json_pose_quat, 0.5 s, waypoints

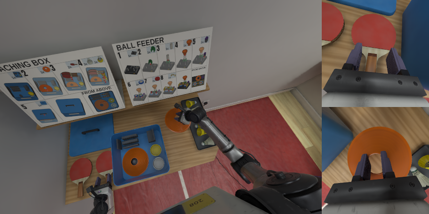R 414 -220 977, 37 40 -84, 75 -66 2, 26. L 229 361 873, 84 -7 -53, -8 -100 0, 56. Base. Head -21 67. Camera 215 -21 1744, 37 -14 -92, -35 -94 0
{"right": {"position": [0.414, -0.220, 0.977], "rotation": [0.109, -0.873, -0.396, -0.264], "gripper": 0.026}, "left": {"position": [0.229, 0.361, 0.873], "rotation": [0.020, 0.875, -0.033, 0.483], "gripper": 0.056}, "base": [0.000, 0.000, 0.000], "head": [-0.359, 1.162]}

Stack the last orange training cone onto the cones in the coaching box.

{"right": {"position": [0.302, -0.178, 1.047], "rotation": [0.141, -0.750, -0.621, -0.179], "gripper": 0.028}, "left": {"rotation": [0.019, 0.876, -0.029, 0.482]}}
